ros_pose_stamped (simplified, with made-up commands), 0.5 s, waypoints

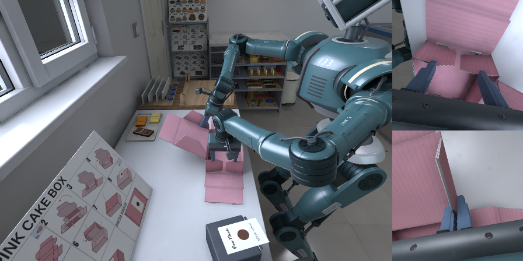R 508 -108 100, 43 -5 -90, -10 -99 0, 2. L 431 108 78, -4 -27 -96, 99 -11 -1, 72. Base. Camera 512 782 641, 3 -84 -54, -100 -1 -4
right_pose: {position: {x: 0.5079, y: -0.1081, z: 0.0997}, orientation: {x: 0.973, y: -0.050, z: 0.223, w: 0.012}}
right_gripper: {position: 0.0022}
left_pose: {position: {x: 0.4312, y: 0.1076, z: 0.0775}, orientation: {x: 0.737, y: 0.662, z: -0.105, w: 0.089}}
left_gripper: {position: 0.0721}
base: {forward: 0.0000, left: 0.0000, turn_left: 0.000}

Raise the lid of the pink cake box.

right_pose: {position: {x: 0.5020, y: -0.1073, z: 0.0948}, orientation: {x: 0.976, y: -0.046, z: 0.215, w: 0.011}}
right_gripper: {position: 0.0422}
left_pose: {position: {x: 0.4295, y: 0.1073, z: 0.0641}, orientation: {x: 0.738, y: 0.661, z: -0.106, w: 0.084}}
left_gripper: {position: 0.0735}
